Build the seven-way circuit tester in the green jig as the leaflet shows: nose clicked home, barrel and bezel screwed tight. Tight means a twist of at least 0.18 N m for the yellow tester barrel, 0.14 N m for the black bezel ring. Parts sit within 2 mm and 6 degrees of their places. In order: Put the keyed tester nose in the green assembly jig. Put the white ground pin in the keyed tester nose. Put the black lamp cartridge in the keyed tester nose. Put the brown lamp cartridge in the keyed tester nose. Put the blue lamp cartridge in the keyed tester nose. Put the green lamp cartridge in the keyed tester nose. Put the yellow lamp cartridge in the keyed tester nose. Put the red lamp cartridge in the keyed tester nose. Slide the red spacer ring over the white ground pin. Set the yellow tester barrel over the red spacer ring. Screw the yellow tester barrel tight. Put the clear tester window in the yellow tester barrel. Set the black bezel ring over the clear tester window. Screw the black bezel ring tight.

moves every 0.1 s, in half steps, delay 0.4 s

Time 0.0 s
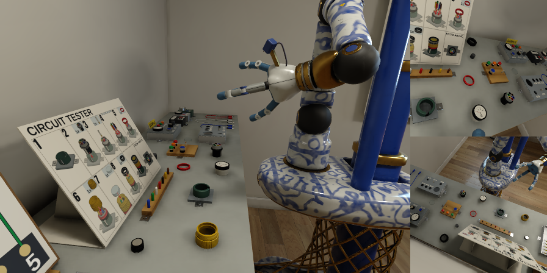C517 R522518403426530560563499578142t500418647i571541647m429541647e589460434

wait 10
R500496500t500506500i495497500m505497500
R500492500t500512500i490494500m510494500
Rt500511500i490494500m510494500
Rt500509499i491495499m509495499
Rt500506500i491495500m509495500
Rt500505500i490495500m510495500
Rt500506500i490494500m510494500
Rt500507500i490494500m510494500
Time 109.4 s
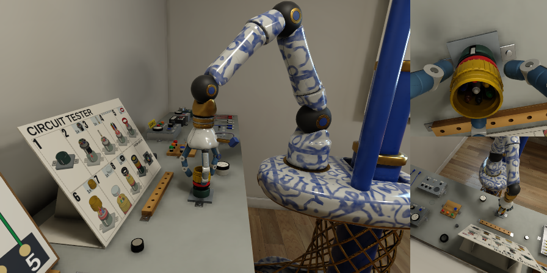C517 R499580411500600500440500420059t500462647i533519646m467519646e556468442

R500500500502388501500
R501500502502388499500
R501500502502390499500
R500500500500390500500
R500500500502388499500
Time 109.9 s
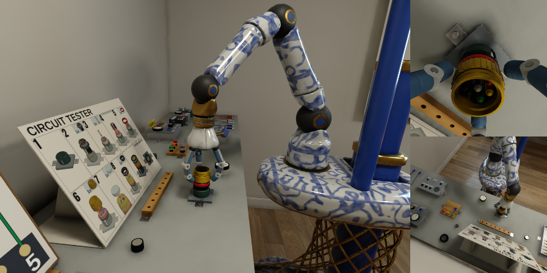C517 R499580411499600500541501409059t500462647i533519646m467519646e553468448

R501500502502388499500t500505500i496498500m504498500
R500500500502388499500t500506500
R500500500500406500500t500506500i496498500m504498500
R500500500500452500500t500506500i496498500m504497500
R500500500500488500500t500501500i500499500m504497500
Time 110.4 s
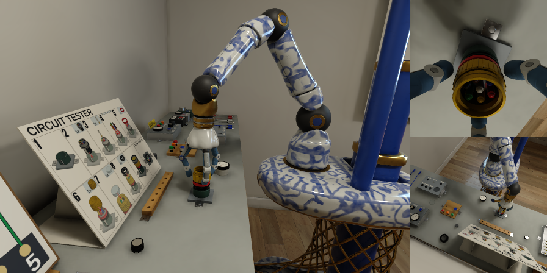C517 R499580411499600500600501493058t500463647i532519646m468519646e550470454

Rt500507498i492495498m508495498
R500500500500500500500t500517494i481488492m519489492
R500500500500518500500t500525489i470483485m528484485
R500500500500560500500t500525489i471483484m529484484
R500498500498596501500t500524489
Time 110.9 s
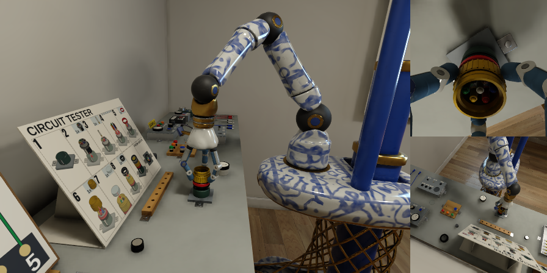C517 R499580411499600500594501535048t500469647i528517647m472516647e548472458

R502498499498608501500
R502498499498610501500m526483486
R502498499498610501500
R502498499498610499500
R501498498498610499500
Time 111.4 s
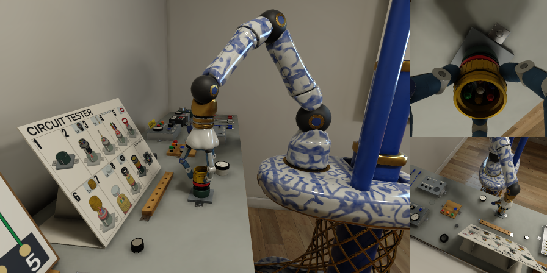C517 R498580411499600500597501474045t500471646i528516646m474516646e551470453

R501498498498610501500
R501498498498610501500
R501498498498610501500i471485486
R501498496498610501500
R499498496498610501500
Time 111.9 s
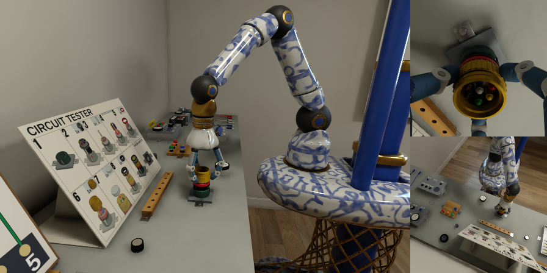C517 R499580411500600500525500403045t500470646i528515646m474516646e554468447

R499498496498610501500
R499498496498610501500
R499498496498610501500
R499498496498610501500
R499498496498610501500
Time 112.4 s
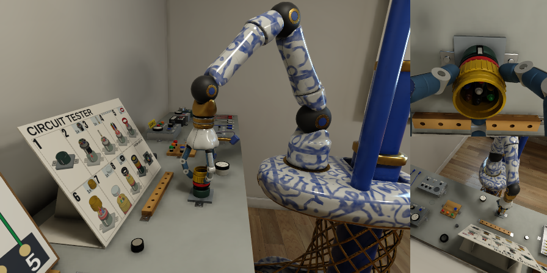C517 R499580411500600500428500431045t500470646i527516646m473515646e556468442

R499498496499610502500
R499498498499610502500
R499498498498610501500m528484485
R498498499498610501500
R498498499500610500500
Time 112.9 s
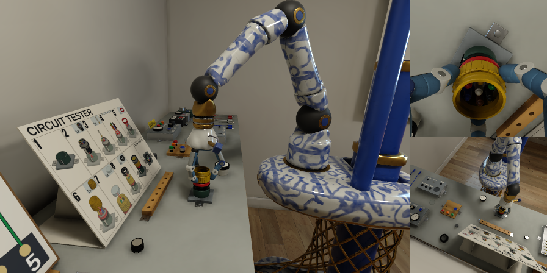C517 R499580411500600500404500529045t500470646i526516646m473515646e558467437

R499498498500610500500
R499498498498610501500
R499498498498610501500
R500498500500610500500
R500498500500610500500
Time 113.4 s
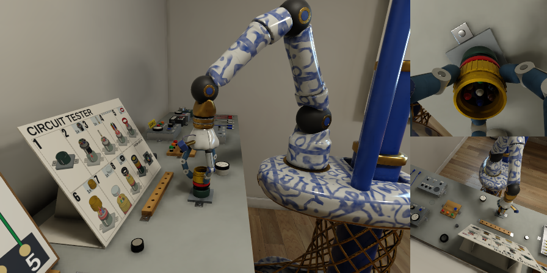C517 R499580411500600500479500598045t500471646i527517646m473516646e560467433

R502498499500596500500t500514495i482490493m517489493
R502498499498558501500t500502499i496498499m503498499
R501498498500524500500t500499500i500501500m499500500
Rt500499500i500501500m498500500
Rt500499500i500501500m498501500
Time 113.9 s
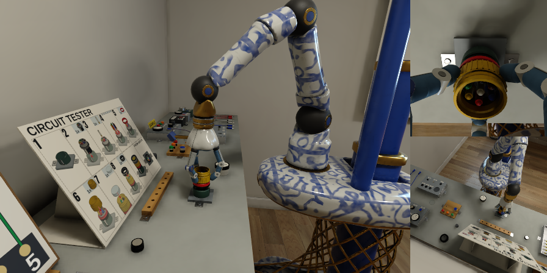C517 R498580411499600500572500570046t500471646i528516646m474516646e562468428

Rt500498500i500501500m498501500
Rt500494500i502502500m496502500
R501500502498498501500i503502499
R501500502500466500500
R501500502502420499500i501500500
R500500500500396500500m499500500
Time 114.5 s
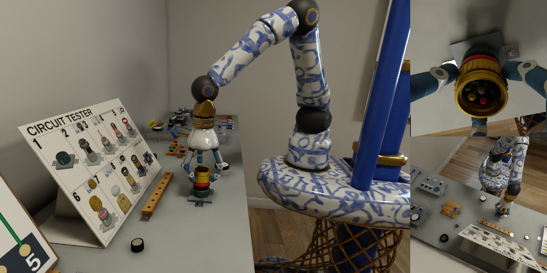C517 R499580411499600501579500562052t500467646i531518647m471518646e562468427

R500498500500390500500
R500498500501388502500
R500500500501388502500
R500500500502388499500
R501500502502388499500
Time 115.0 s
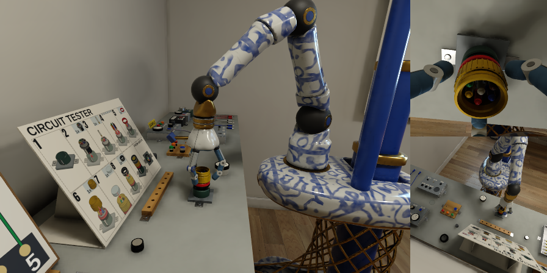C517 R499580411499600500529500596060t500463646i533519646m468519646e561467431

R498500501502390499500
R498498501500390500500
R500500500500388500500
R501500502502388499500
R500500500502390499500
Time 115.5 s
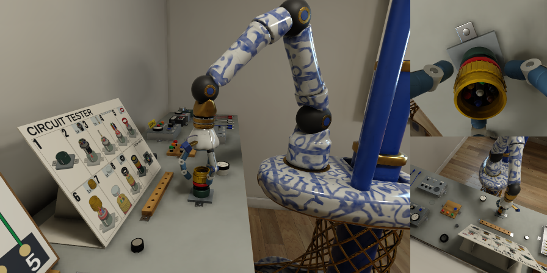C517 R499580411499600500430499571060t500463646i533519647m468519646e559467436

R500500500500390500500
R501498502500388500500
R500498500502388501500
R500500500502390501500
R500500500502390499500
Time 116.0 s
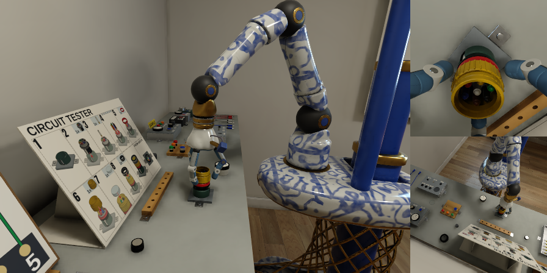C517 R499580411500600500404500473060t500463646i533519647m468519646e557467440

R500500500502388499500
R500500500502388499500
R501500502502390499500
R501500502500390500500
R500500500500390500500
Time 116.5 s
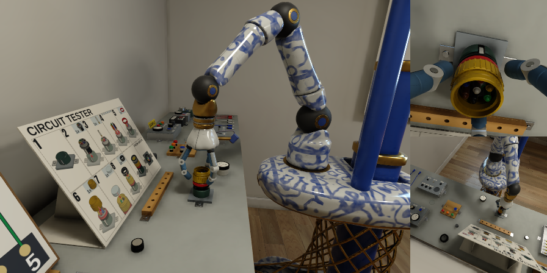C517 R499580411499600500478500403060t500463646i533519647m468519646e554468445

R500500500502388499500
R500500500502388499500
R500500500502390499500i499499500
R501498502502390501500t500504500i496498500m504498500
R500500500500390500500
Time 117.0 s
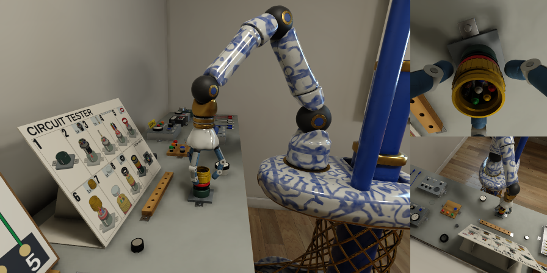C517 R499580411499600500575500433060t500463646i533519647m468519646e551469451

R500500500500422500500t500504500i496498500m504498500
R498500501500468500500t500504500i496498500m503497500
Rt500504500i496497500m504497500
Rt500504500i500499500m499500500
R500500500500504500500t500505499i492495498m507496498
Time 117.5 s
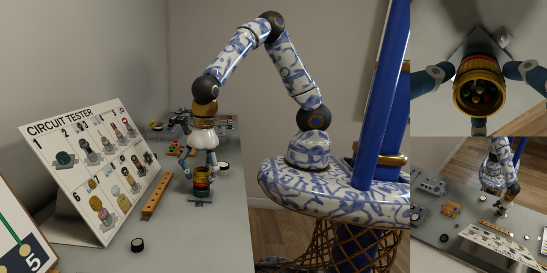C517 R499580411500600500595500530053t500466646i530518647m470518646e548472458

R500500500500534500500t500514495i481489492m518489492
R500500500500578500500t500522491i471483485m529483486
R500500500498604501500t500523490i470483484m529483485
R500498500498610501500
R500498500498610501500
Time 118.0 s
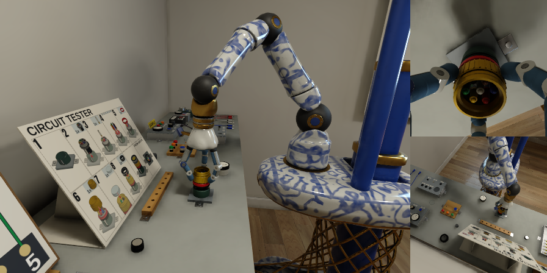C517 R499580411499600500595500532048t500469647i528517647m472516646e548472457

R501498498498610501500
R501498498498612501500
R501498498498612499500
R501498498498610499500
R501498498498610501500
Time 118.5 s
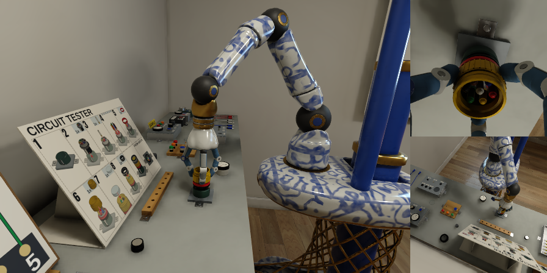C517 R499580411499600500579501439046t500470646i527516646m473515646e552469450

R501498498498610501500
R499498498498610501500
R499498496498610501500
R499498496498610501500
R499498496498610501500
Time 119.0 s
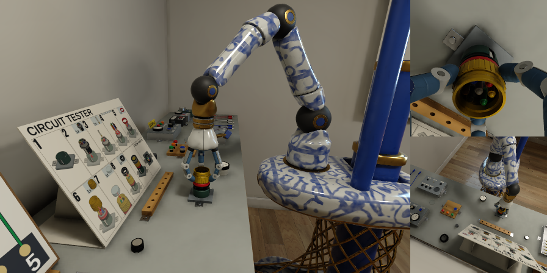C517 R499581411499600500485500401046t500470646i527516646m473515646e555468445

R499498496498610501500
R499498498498610501500
R499498498498610501500i473484485m530486485
R499498498498610501500
R499498498498610501500
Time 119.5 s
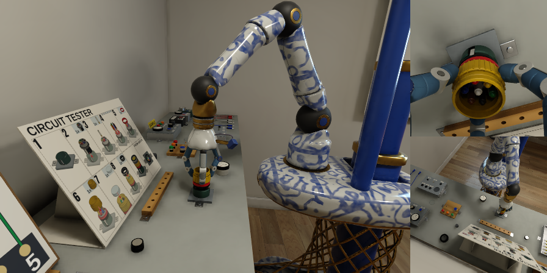C517 R499581411500600500406500465045t500470646i526516646m472514646e557468440

R499498496498610501500
R499498496498610501500
R499498498500610500500
R499498498500610500500
R499498498500610500500
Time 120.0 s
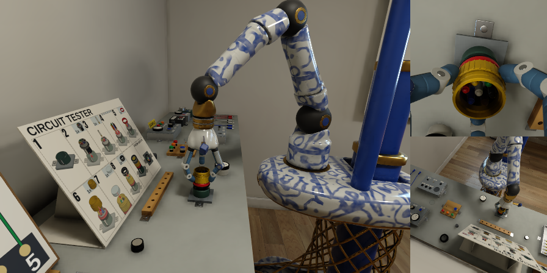C517 R499581411500600500424500564045t500470646i526516646m473515646e559467435

R499498498500610500500e512502476
R499498498500610500500
R501498498500608500500t500520492i474484487m527486487
R502498499500580500500t500509497i487492496m512493496
R502498499500542500500t500499500i499500500m500499500
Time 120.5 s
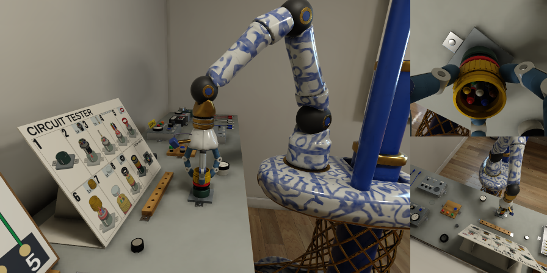C517 R499581411500600500529500596045t500471646i527516646m473516646e561468430

Rt500499500i500501500m499500500
R502500499500502500500t500499500i500501500m498500500
Rt500498500i500501500m498500500
R500500500500500500500t500497500i501502500m496501500
R500500500t500496500i502502499
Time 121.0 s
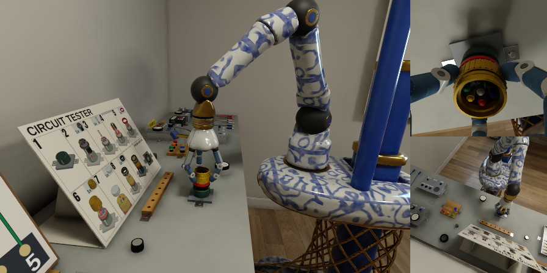C517 R499580411500600500578500562049t500469646i529517647m473517646e562468427

R500500500500488500500t500498500
R500500500500446500500
R500500500501410502500t500499500
R501498502501398502500
R501498502502396499500t500498500
R500500500502394499500
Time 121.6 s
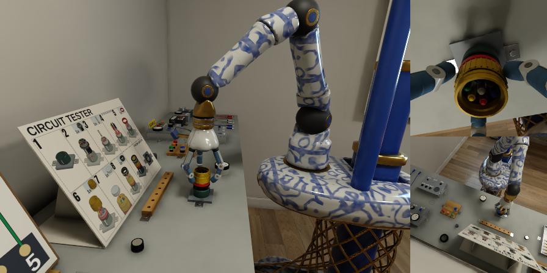C517 R499581411500600500572500569057t500465646i532519646m468518647e562468427

R498500501500394500500
R498498501500394500500m499501500
R500498500501396502500
R500500500501396502500
R501500502502394499500
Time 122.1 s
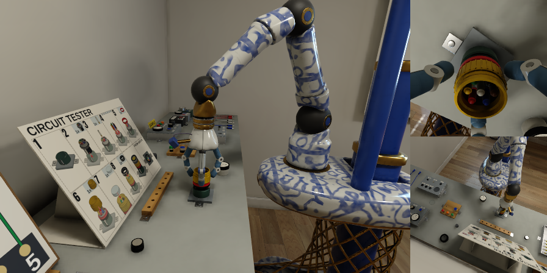C517 R499581411500600500472500596059t500463646i532519646m468518647e560468432

R500500500502394499500
R500500500500396500500t500503500i498498500m503498500
R501500502502396499500t500504500i497498500m504497500
R500500500502408499500t500504500
R500500500500448500500t500504500i497498500m504498500
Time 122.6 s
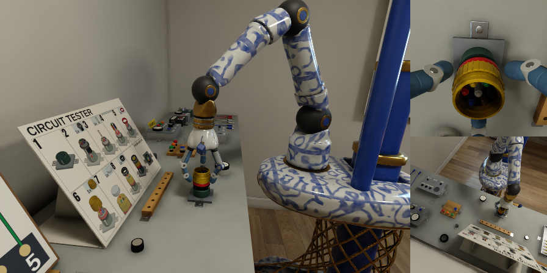C517 R499581411499600500407499537059t500463646i532519646m467519647e558467437

Rt500504500i497498500m501500500
Rt500499500i497498501m500501500
Ri497498501
R499500498500512500500i496498500
R500500500500550500500t500501500i498499500m501499500
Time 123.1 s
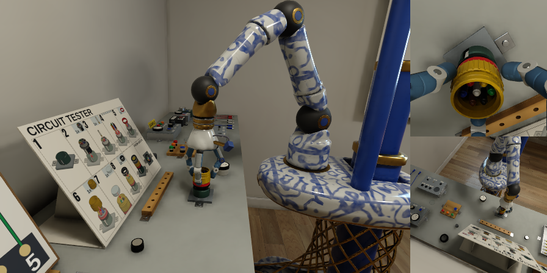C517 R499581411499600500406499465051t500467646i529517646m471516647e557467440

R500500500500582500500t500511497i487493495m513492495
R500498500498594501500t500520493i477487488m524485489
R500498500498592499500t500524490i470484483m530482484
R500498500499576498500
R502498499500562500500t500522491i472484484
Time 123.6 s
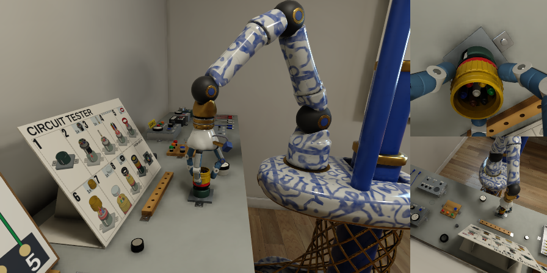C517 R499581411499600500401499490050t500466646i527515647m471517647e557467438

R502498499498558501500
R502498499498556501500
R502498499500556500500
R502498499500558500500
R502498499500558500500
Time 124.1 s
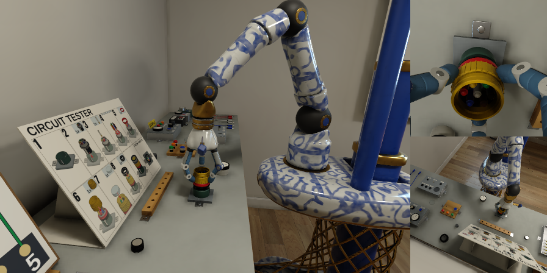C517 R498581411500600500424500564045t500469646i525514646m473517646e559468435

R502498499498556501500
R503498497498556501500
R503498497500556500500
R503498497499556498500
R501498498498558499500
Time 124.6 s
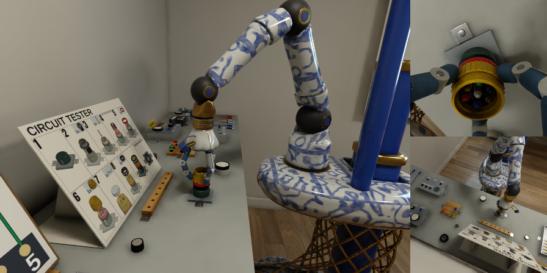C517 R498581411499600501463499593045t500469646i525514646m473517646e560468433

R501498498498558501500i470486484m526480485
R501498498498558501500
R501498498498558501500
R500500500500496500500i468489484m524478486
Ri466491484m522476486
